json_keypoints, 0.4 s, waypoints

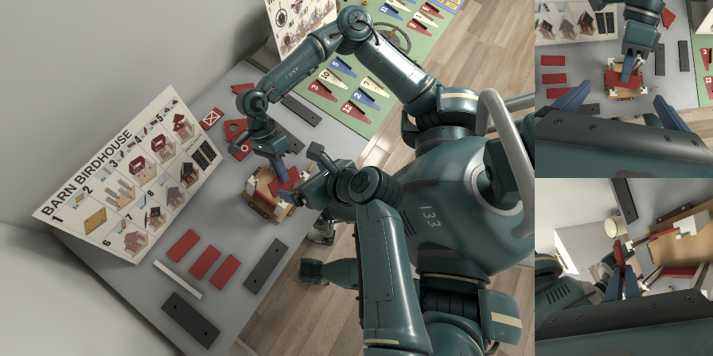R 397 -24 195, -55 46 -70, 56 -42 -72, 7. L 357 13 290, 39 -33 -86, -65 -76 0, 110. Base. Camera 443 249 819, -1 -38 -92, -97 -21 10
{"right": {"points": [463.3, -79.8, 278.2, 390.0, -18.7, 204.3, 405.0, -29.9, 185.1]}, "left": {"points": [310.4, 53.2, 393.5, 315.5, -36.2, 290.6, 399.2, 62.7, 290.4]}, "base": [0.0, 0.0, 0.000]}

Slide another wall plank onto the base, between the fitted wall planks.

{"right": {"points": [456.0, -75.4, 306.5, 415.9, -45.0, 197.1, 432.1, -54.7, 190.3]}, "left": {"points": [310.6, 53.0, 393.6, 315.7, -36.3, 290.6, 399.4, 62.6, 290.5]}}
